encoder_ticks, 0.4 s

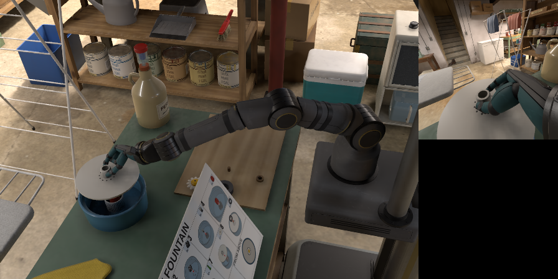R joints -29 57 -7 54 120 -22 -38, 736 261 162, 60 54 -59, 68 -73 1, 15, tips 13 19 105, 12 55 106, 6 37 52. Torso joints 521. Base. Camera 151 1020 1063, 25 -70 -67, -96 -28 -6
1719,2692,1966,2664,3414,1794,1611,15,13,19,105,12,55,106,6,37,52,521,0,0,2048

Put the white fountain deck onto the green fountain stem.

1714,2697,1955,2669,3405,1802,1630,0,15,37,100,15,39,100,6,38,52,521,0,0,2048
